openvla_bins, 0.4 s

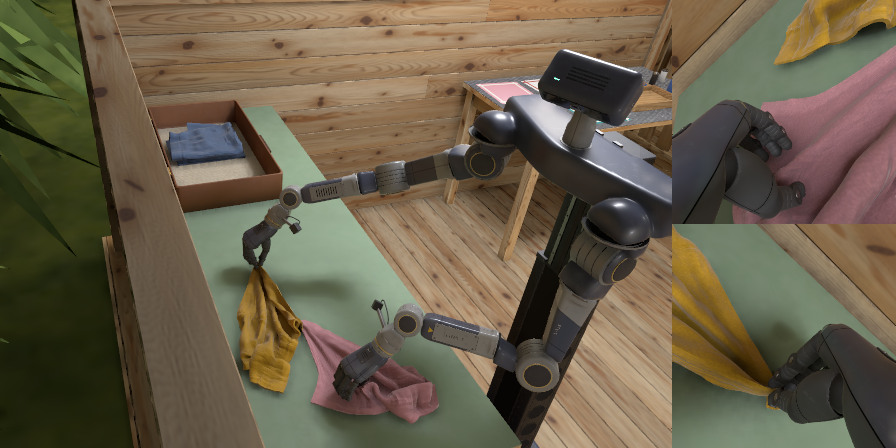R -241 120 1761, -7 81 58, -90 20 -39, 0, tips 15 37 125, 22 51 126, 4 51 127, -13 47 122, -27 49 109. L 40 400 1436, -10 81 58, 92 -15 36, 36, tips 15 -21 124, 21 -72 125, 4 -73 125, -13 -73 122, -28 -76 109. Base. Camera 1165, 9 -81 -58

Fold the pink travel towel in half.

125 125 132 127 137 135 0 128 128 128 128 128 128 128 128 128 128 128 128 128 128 128 128 128 128 128 128 128 100 128 128 128 129 128 128 128 128 128 128 128 128 128 128 128 128 128 128
